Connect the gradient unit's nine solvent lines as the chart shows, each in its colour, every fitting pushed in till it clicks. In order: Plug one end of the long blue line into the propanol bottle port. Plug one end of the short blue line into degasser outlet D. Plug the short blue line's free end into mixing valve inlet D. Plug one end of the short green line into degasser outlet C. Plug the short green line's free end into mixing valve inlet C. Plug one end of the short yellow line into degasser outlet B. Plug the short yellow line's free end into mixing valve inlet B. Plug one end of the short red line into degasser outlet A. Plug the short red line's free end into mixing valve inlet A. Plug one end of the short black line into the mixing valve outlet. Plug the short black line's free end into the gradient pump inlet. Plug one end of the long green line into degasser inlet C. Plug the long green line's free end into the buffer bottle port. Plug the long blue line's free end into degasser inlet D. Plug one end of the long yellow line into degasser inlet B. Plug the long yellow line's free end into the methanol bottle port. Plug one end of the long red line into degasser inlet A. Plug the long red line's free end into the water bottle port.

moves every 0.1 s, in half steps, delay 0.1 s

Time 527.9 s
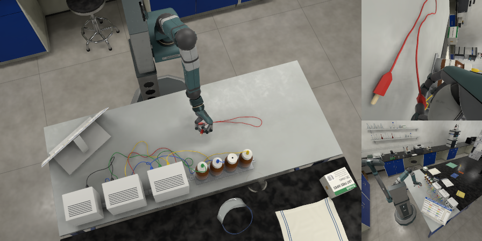C566 R511971444465569437592515465003t517534606i520558607m507545562e492842509

R417458443516478548500t502512493i501490494
R412468436517476545500t502514492i501488493
R411478432521474543500t503516491i502486492
R412484428522472540500t503518489i502484490
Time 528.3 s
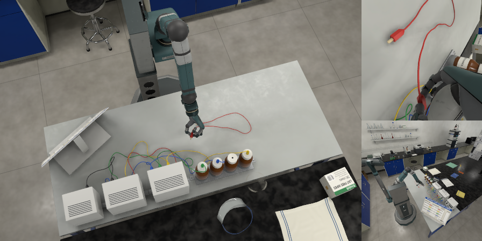C566 R497963434455563437588544481003t517534606i519559607m507546562e485838511

R419488421524468536500t503520488i504483489
R428492415525466532500t502520487
R446496417522466526500t502521487i504481488
R468498423518468521500
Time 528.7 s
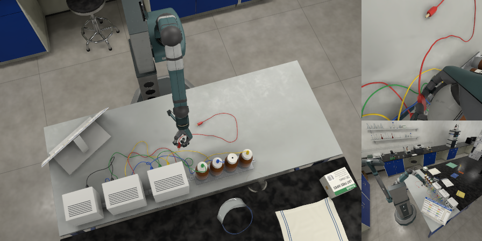C566 R480961415453561436571569513003t518534606i518559607m507546562e478846503

R491498435513478512500
R504500448507488505500
R504500471
hold
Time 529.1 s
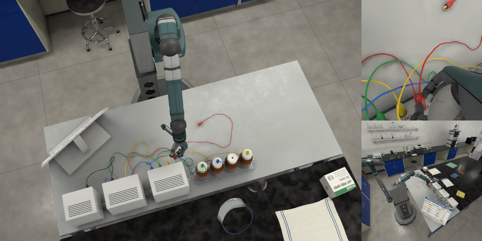C566 R478960403457563435563572528003t518534607i518558607m507546562e477853498

R500498500498500500500t502520487i504483489
Rt501516491i503486492
R502500500498500500500t501512493i502490494m500500499
R507498493488494500500t501511494i502491495
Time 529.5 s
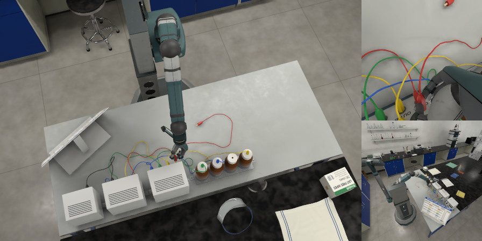C566 R478960402457563435563572528003t518534607i518558608m507546562e477854497

R509498486480490502500
R510498488486492501500m500500501
R506500489494496501500
R504500491
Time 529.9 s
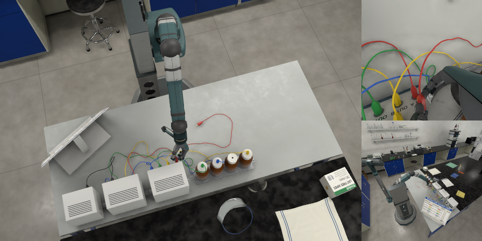C566 R480960400460556427561575524003t518534607i519558608m507546562e478854498

R502500491500500500500
Rt500512494i501490495
Rt501514493i502488494
Rt501516491i503486492
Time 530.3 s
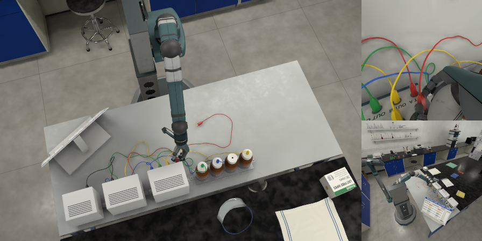C566 R480960398460556427561575525004t518534607i518558607m507546562e478854497

Rt501518490i503485491
Rt501520488i503483489
Rt501522486i504482488
R499500496498496502500
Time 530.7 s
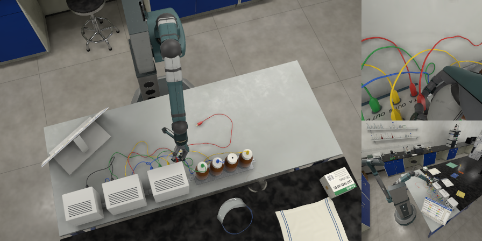C566 R480960398460556427561575524004t518533607i518558607m507546562e478854497

R499502494495492503500
R500502492491488506500
R500502492491486506500
R500500490495490505500
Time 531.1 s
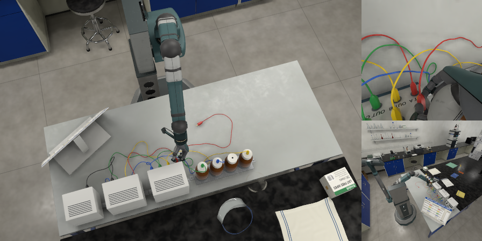C566 R480960398464551422557578525004t519534607i519558607m507546562e478854497

R500498490501494504500
R502498487
R503498483502498502500
R503498483502498502500
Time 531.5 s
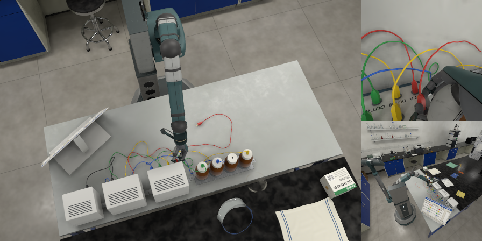C566 R480960397466550421554579527003t519534607i519558607m507546562e478854497

R502498481502498502500
R502498481
R502498479
R502498481
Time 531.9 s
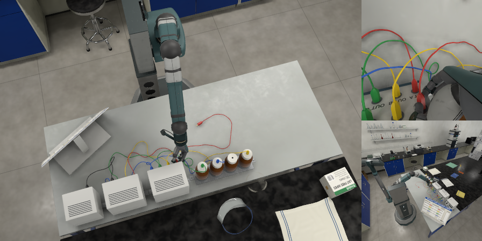C566 R481960396466551421553579529003t520534606i519559607m507546562e478856496

R503498485
hold
R503498483
hold
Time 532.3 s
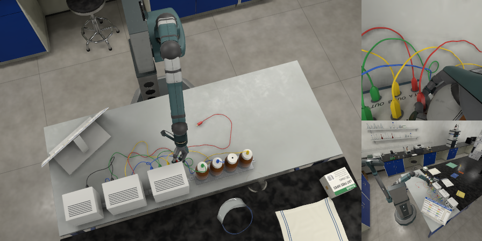C566 R481960395466552421554579529003t520534606i519559607m507546562e478856496

hold
R500498492t500521488
R502500500
R500500502
R500500502
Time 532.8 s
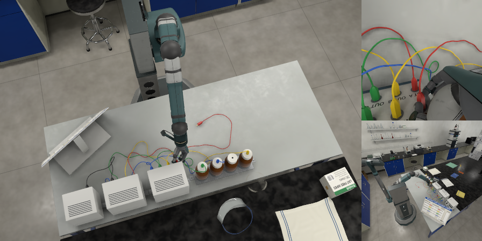C566 R481960395466551421554579529003t520534606i518559608m507546562e478855496

hold
R500500500t500516490i503485490
Rt500506497i501494497
Rt500499500i500501500
Rt500497500i499503500
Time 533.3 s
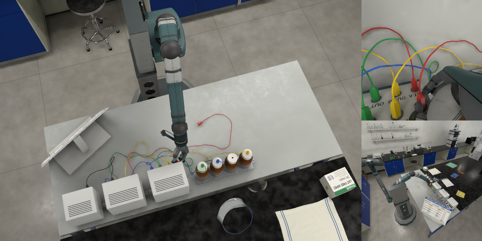C566 R481960395466551421554579529003t520534607i519559608m507546562e478855496

Rt500495500i499505500
Rt498494501i499506500m500499505
R500500500t498497500m500499506
Ri500502500m500500506
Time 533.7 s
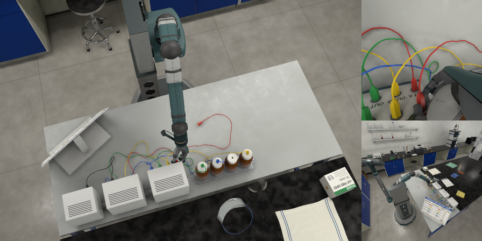C566 R481960395466551421554579529011t519529607i517565608m507545565e478855496

Rm500500506
Ri500499500m500499505
R500500500t499500500m500499504
hold
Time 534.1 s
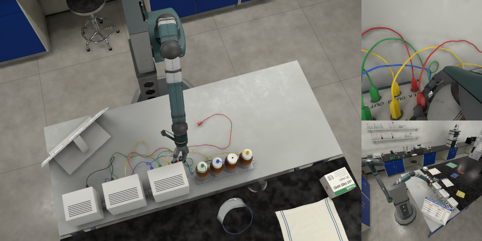C566 R481960395466551421554579529012t518528607i518566608m507544572e478855496

hold
R508486521500498500500t500498500i500502500
R519474541500500498500
R526472558498514488500
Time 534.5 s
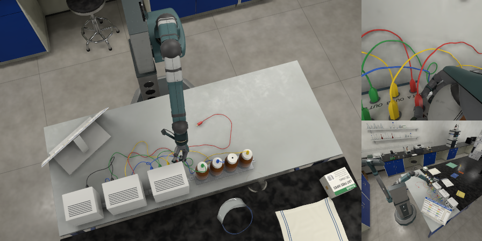C566 R483957399467551421554579529013t517527607i517566608m507544574e479851499

R528482566496532478500
R529500574496544470500
R528516580497550466500
R529532582497550464500
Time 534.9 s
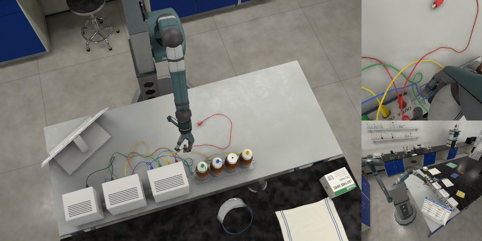C566 R487956412457555428571570512014t518527607i517567608m507544574e480844505

R526540576497548464500
R519540565497544466500
R517536552498536472500
R510522531499522484500
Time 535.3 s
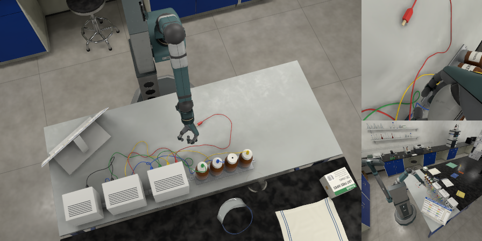C566 R492965429451566444586548481014t518527607i517567608m507544574e483841508

R504510511501508494500
hold
hold
hold
hold
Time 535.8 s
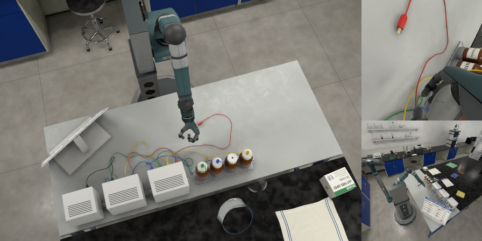C566 R492966430451568446586546478014t518527607i517567608m507544574e483841508

hold
R502500500
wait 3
B504500498
B516500492
B533500484
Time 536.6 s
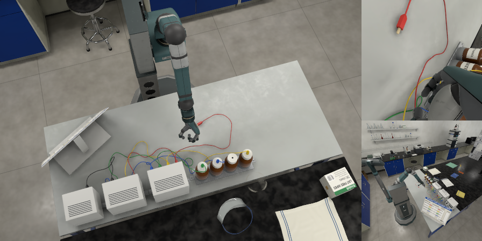C566 R493966430451568446586545478014t518527607i517567608m507544574e485841509

B545499477
B549499475
R498500499 B545499477
B533499484
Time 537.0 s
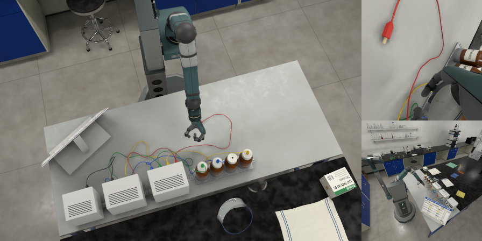C566 R501966432447568449585546473014t518527607i517567608m507544574e496841510

B517500492
hold
R496498501
hold
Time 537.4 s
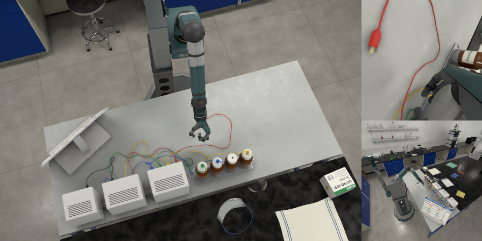C566 R505966432446568450584546471014t518527607i517567608m507544574e503841511

hold
hold
hold
R505498526499514488500
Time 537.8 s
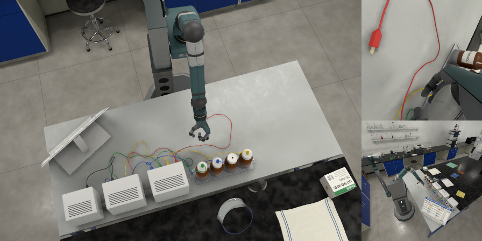C566 R505966432446568450584546471014t518527607i517567608m507544574e503841511

R511496553497528476500
R515496571497538468500
R514500577496542464500
R515510579497544461500
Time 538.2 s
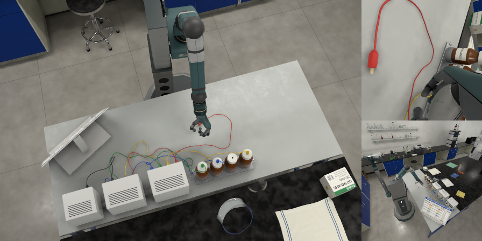C566 R508966444449576460583530453014t518527607i517567608m507544574e504836516

R515518579496544459500
R512530567497540461500
R507540552499536467500
R504548528499528475500
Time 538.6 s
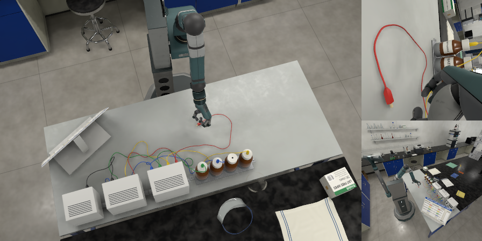C566 R511970458460587470571509431014t518527607i517567608m507544574e504835517

R501548512499518484500
R501532504500510492500
R501514502
hold
